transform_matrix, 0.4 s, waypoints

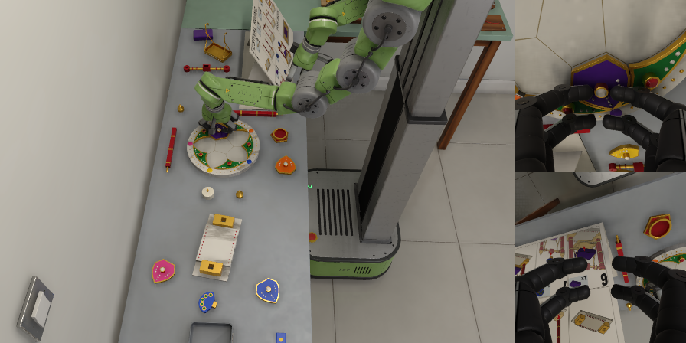R 255 -101 151, 27 -8 -96, 26 96 -1, 25, tips 18 -21 130, 18 20 131, -18 20 130, -18 -20 130. L 498 3 21, -4 -24 -97, 99 -15 0, 17, tips 18 18 130, 18 -16 130, -18 -12 128, -18 11 128. Base. Camera 341 1064 1269, 2 -58 -82, -100 -3 0
right matrix: -0.928 0.263 0.265 0.255 0.251 0.965 -0.081 -0.101 -0.277 -0.008 -0.961 0.151; gripper: 0.025; thumb: 0.018 -0.021 0.130; index: 0.018 0.020 0.131; middle: -0.018 0.020 0.130; ring: -0.018 -0.020 0.130
left matrix: 0.143 0.989 -0.035 0.498 0.958 -0.147 -0.244 0.003 -0.247 0.001 -0.969 0.021; gripper: 0.017; thumb: 0.018 0.018 0.130; index: 0.018 -0.016 0.130; middle: -0.018 -0.012 0.128; ring: -0.018 0.011 0.128
base: 0.000 0.000 0.000

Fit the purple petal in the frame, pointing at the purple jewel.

right gripper: 0.026; index: 0.018 0.020 0.130; middle: -0.018 0.019 0.130
left matrix: 0.143 0.989 -0.036 0.498 0.958 -0.147 -0.245 0.003 -0.248 0.000 -0.969 0.020; gripper: 0.035; thumb: 0.018 0.026 0.132; index: 0.018 -0.025 0.131; middle: -0.018 -0.019 0.130; ring: -0.018 0.020 0.130
